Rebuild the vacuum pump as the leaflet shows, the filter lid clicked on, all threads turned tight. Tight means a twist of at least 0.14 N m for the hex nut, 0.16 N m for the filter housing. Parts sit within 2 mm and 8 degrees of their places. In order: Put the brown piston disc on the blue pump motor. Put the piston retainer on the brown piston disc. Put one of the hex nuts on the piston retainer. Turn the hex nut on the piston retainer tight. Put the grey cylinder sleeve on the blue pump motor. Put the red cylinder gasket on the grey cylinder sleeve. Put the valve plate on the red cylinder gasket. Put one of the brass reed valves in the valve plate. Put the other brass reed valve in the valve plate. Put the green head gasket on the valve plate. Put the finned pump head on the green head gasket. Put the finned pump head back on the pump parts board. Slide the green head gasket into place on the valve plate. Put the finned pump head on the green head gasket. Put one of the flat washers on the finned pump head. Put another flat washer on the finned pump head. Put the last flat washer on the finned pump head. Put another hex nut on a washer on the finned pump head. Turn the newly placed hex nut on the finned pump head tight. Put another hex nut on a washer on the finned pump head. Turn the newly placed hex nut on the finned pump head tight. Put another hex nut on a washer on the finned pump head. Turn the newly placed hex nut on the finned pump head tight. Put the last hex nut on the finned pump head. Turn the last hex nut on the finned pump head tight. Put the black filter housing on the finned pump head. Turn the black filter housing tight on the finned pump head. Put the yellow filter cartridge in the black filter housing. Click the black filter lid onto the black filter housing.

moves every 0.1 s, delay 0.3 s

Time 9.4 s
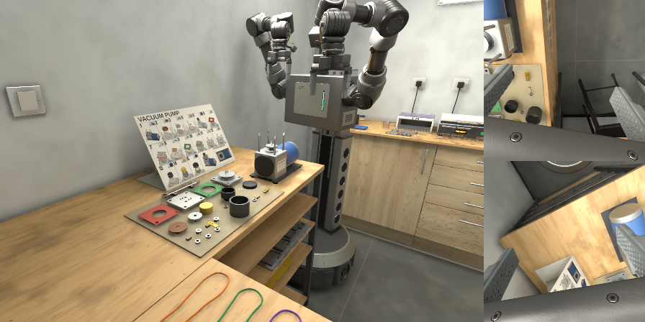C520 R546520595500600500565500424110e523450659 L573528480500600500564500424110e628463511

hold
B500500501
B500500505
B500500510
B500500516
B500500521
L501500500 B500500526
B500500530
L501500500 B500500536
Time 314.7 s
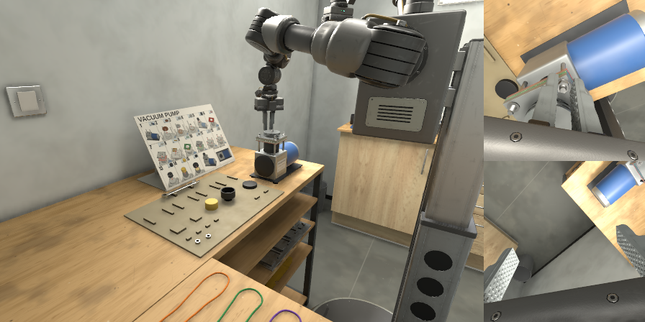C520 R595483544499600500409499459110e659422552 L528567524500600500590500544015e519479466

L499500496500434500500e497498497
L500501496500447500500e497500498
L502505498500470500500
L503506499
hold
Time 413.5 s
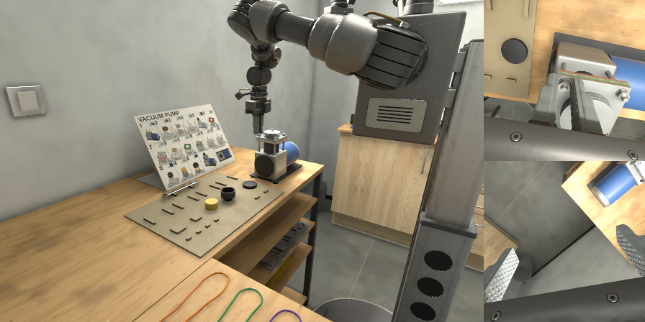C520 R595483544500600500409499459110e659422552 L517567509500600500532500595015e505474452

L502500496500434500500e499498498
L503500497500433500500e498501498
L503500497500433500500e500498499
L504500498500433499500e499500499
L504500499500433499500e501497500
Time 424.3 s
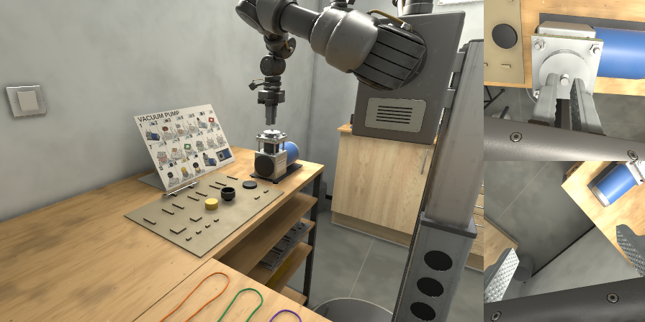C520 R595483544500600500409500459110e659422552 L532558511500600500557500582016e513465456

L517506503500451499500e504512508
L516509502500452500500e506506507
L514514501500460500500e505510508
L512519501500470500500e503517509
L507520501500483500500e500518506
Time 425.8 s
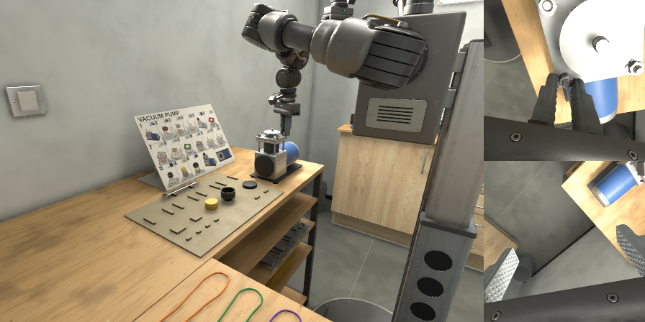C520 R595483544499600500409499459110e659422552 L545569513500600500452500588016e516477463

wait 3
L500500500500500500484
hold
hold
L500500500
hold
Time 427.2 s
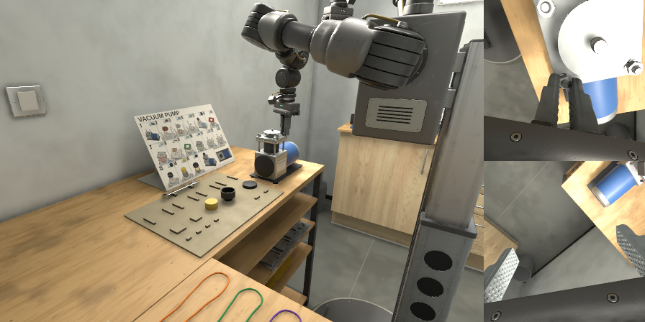C520 R595483544499600500409499459110e659422552 L544569513500600500457500590012e516477463

hold
hold
L501500501500501500510
L501500501500501500503
hold
hold
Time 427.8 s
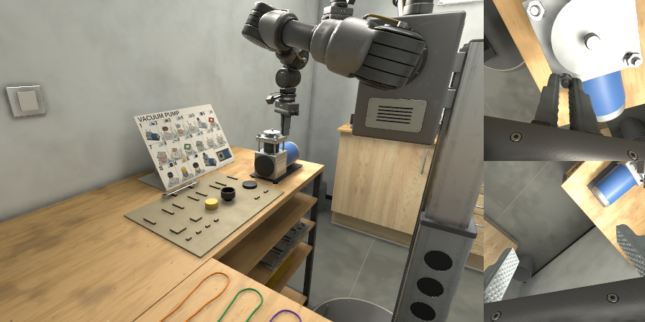C520 R595483544500600500409499459110e659422552 L545569512500600499465500594012e517476463

hold
hold
hold
hold
L500487500
L499475498500503500500
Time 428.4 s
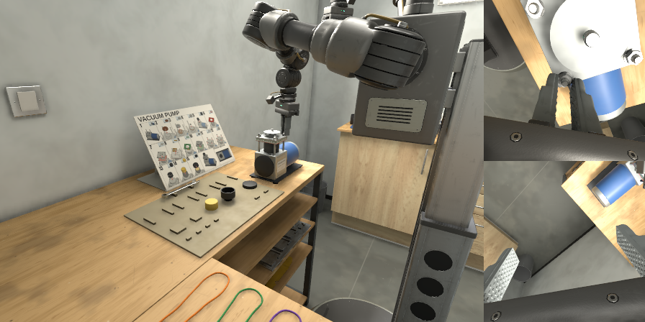C520 R595483544499600500409499459110e659422552 L545569513500600500465500594015e517476464

L496473493500517500500
L491481486500533500500
L486491479500546499500
L483499475500553499503e485483479
L482504474500555500500
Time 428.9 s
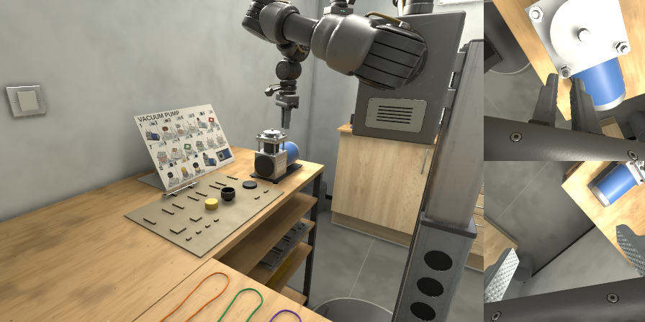C520 R595483544499600500409499459110e659422552 L543560510499600500486500599015e516469460

L482507475500554500500
L486511479500547500500
L490516484500537500500
L495518491500522500500
L497518497
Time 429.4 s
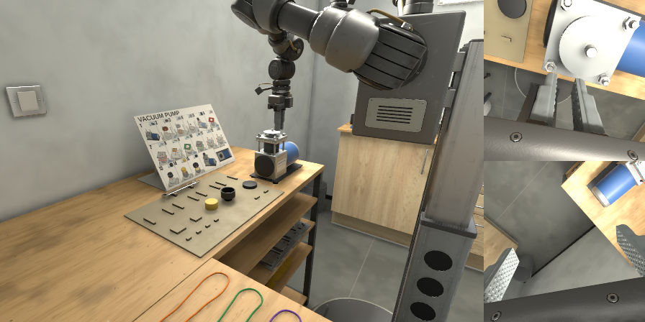C520 R595483544499600500409499459110e659422552 L535562499500600500567500575018e508463451

L499511500
L500505500
hold
hold
hold
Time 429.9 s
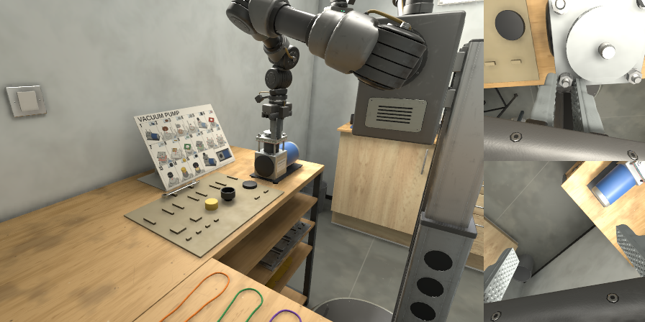C520 R595483544500600500409499459110e659422552 L534569497500600500580500560018e507467451

hold
L500500500500500500482
hold
hold
hold
L500500500500502500500
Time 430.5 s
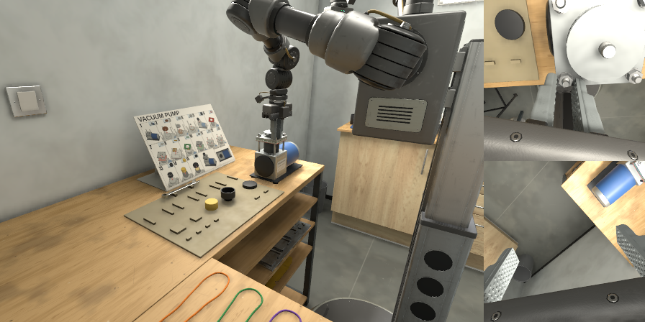C520 R595483544499600500409499459110e659422552 L534569497500600500580500560013e507467451

L500500500500508500500
L500500500500514500500
L499500500500518500500e505494501
L499500500500518500500
L499500500500513500500
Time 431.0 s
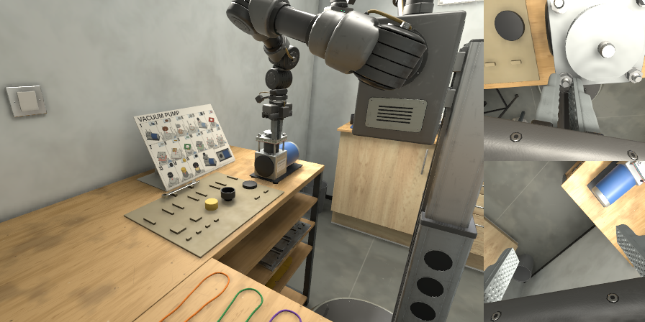C520 R595483544499600500409499459110e659422552 L534569496500600500583500555012e507467451

hold
hold
hold
L500500501500501500510
L500500501500501501503
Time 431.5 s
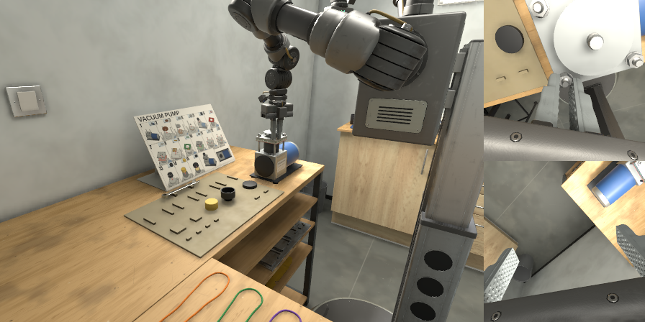C520 R595483544499600500409499459110e659422551 L534569496500600500592500538012e508465451

hold
L500499500500500500500
hold
hold
L500500499
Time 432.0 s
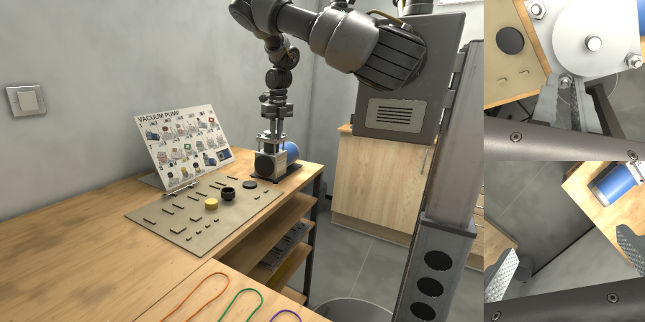C520 R595483544499600500409499459110e659422551 L534569497500600500593500538015e508465451

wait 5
L501500500
hold
hold
hold
L500487500
L497476497500498500500
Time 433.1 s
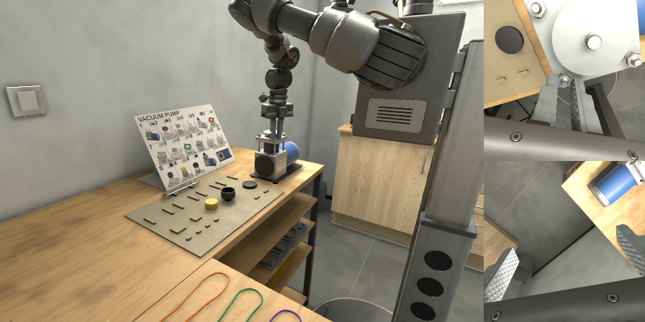C520 R595483544499600500409499459110e659422551 L534569497500600500593500538015e508465451

L483474484500488500500
L467484469500477500500
L455503458500469500500
L452521456500466500540e464516458
L453536456500465500540e466524461
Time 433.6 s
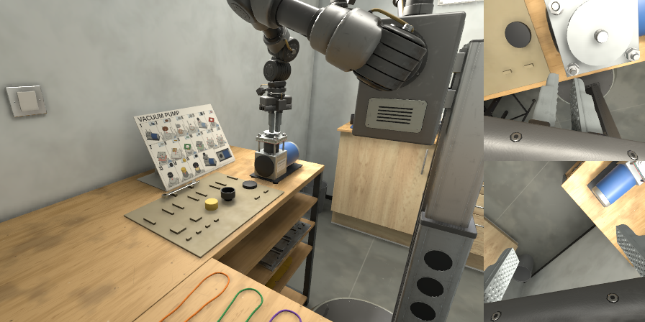C520 R596483544499600500409499459110e659422551 L528561491500600500586500551015e504460443

L456541460500466500540
L458543461499466500540
L458543461499465500532
L458544461500466500500
L461543464500469500500e481543462
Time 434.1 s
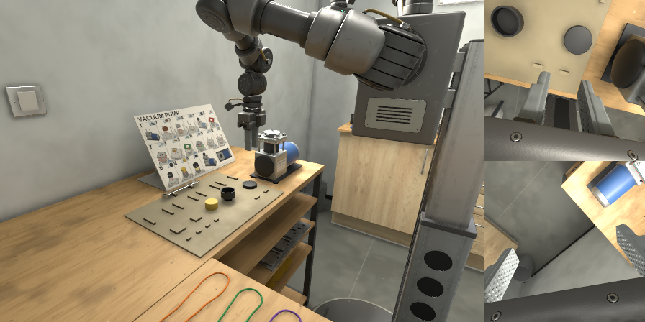C520 R595483544499600500409499459110e659422552 L506576471500600500544500590047e487472423

L472539474500478501500e487539473
L484532485500487501500
L494519495
L499507499500498500500
hold
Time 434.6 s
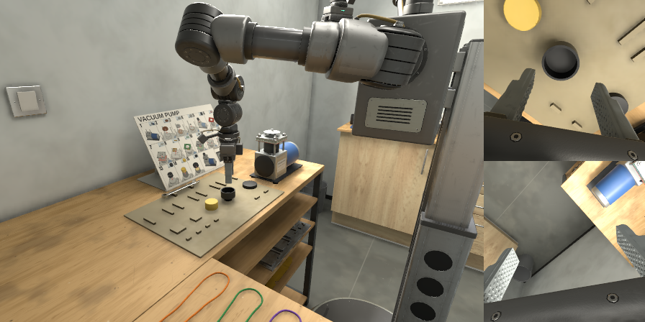C520 R595483543500600500409500459110e659422552 L490596456500600500501500600064e479490408

hold
hold
L500505500
L501511500e499513499
L502517500e498522497
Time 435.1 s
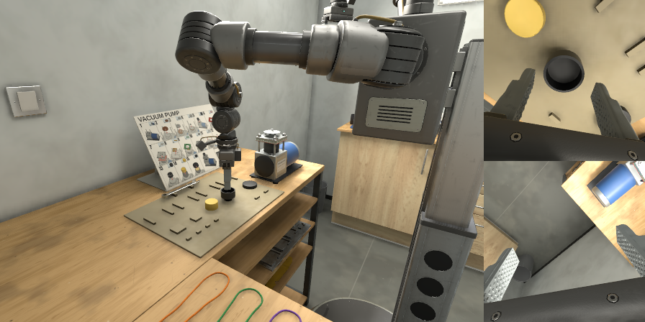C520 R595483544500600500409500459110e659422552 L489598456500600500499500600064e479492408

L501519500
L499517499
L500512499
L500506500
L501503500500500501480
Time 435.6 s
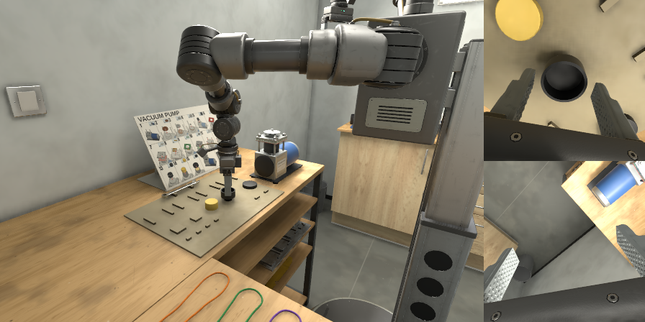C520 R595483544499600500409499459110e659422552 L489606456501600500499500600064e479500408

hold
hold
hold
hold
hold
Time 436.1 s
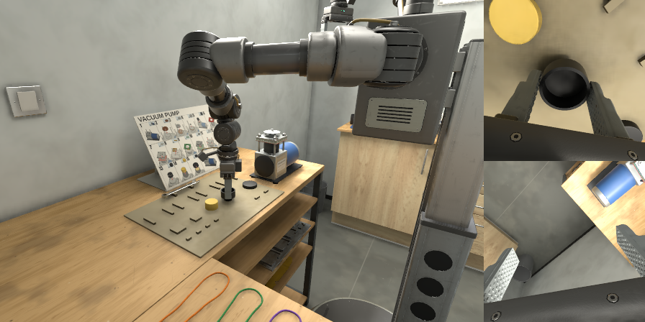C520 R595483544499600500409499459110e659422552 L490607456500600500499500600049e479501408

L502487504500496500495
L507474509500490500500
L515460521500478500500
L524453530500467500500
L529449537500460499500
L530448540500457499500e513470534
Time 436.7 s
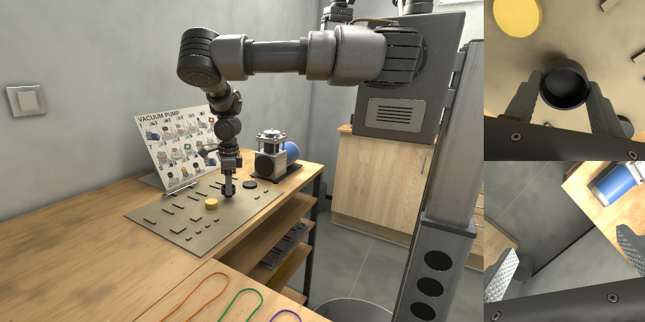C520 R595483544500600500409500459110e659422552 L491601458500600500490500600049e479496410

L530448540500456499500e518461537
L530448539500456500500e523456538
L531448540500457500500e528453538
L531450540500458500500e530459536
L532454543500457499500e534463536
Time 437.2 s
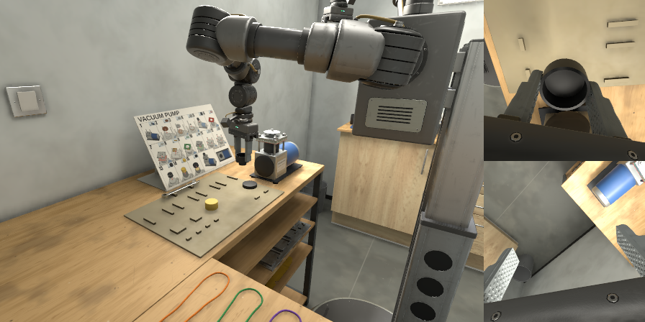C520 R595483544500600500409500459110e659422552 L505576476500600500430500571049e486480426

L534461545500455499500e536472538
L537473549500455500500e539482543
L537486549500458500500e540492544
L529503538500469500500e530503535
L517514523501482500500e516511522
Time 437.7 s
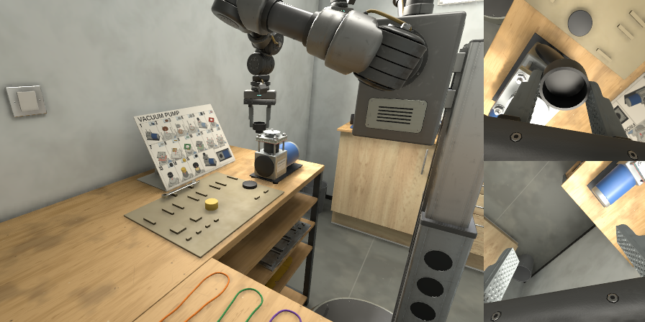C520 R595483544500600500409500459110e659422551 L521553497500600500400500505049e503463445

L506514509501493500500
hold
hold
hold
L501500500500500500500
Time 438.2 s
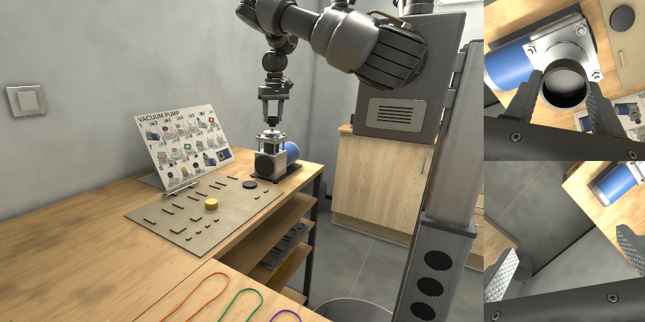C520 R595483544499600500409499459110e659422551 L531555511500600500405500468049e512466455

L501500500
L500501499
L499503498
L499504498
L500505499
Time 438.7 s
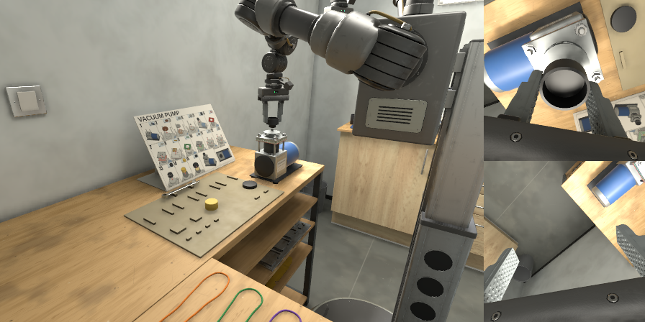C520 R595483544499600500409499459110e659422551 L531556511500600500405500468049e512466455

L501506500
L501506500
L500506499
L500504499
hold
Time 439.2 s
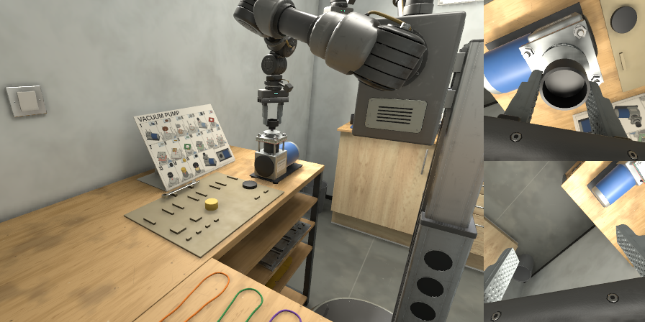C520 R595483544499600500409499459110e659422551 L531558510500600500405500468049e511468455

L500500499
hold
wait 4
L501500499500524500500
L501500499500549500500
L501500499500564500500e509484500
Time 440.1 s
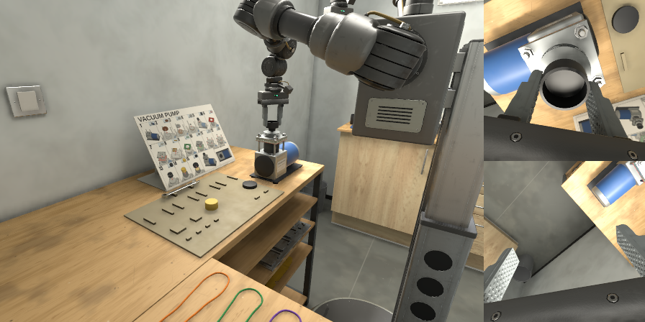C520 R595483544499600500409499459110e659422551 L531559510500600500405500468049e511468456

L501500499500566500500
L501500499500566500500
L501500498500566500500
L501500498500566500500e512484501
L501500498500566500500
